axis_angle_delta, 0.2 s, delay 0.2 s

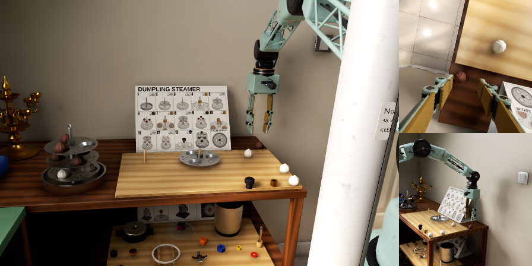R 1064 -99 103, -1 1 -100, -9 100 1, 60. Camera -272 401 546, 93 -16 -32, -16 -99 3

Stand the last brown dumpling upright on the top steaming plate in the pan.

position: 0.5 -1.4 -1.8; rotation: -0.25 -0.56 -0.79 1.9
